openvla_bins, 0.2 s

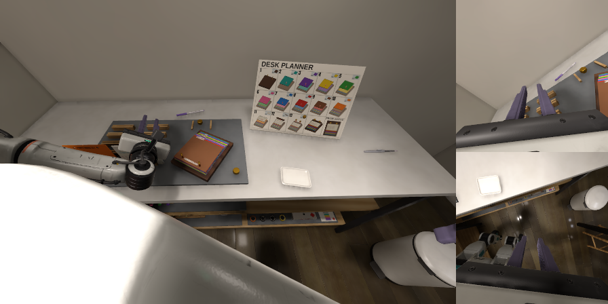R 406 155 275, 0 62 78, 91 32 -25, 30. L -283 -112 574, -26 -65 71, 82 25 52, 27. Base. Head 24 52. Camera 1343, 0 -62 -78

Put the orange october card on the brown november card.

128 128 128 128 128 128 60 102 116 131 116 145 78 55 128 128 128 128 128
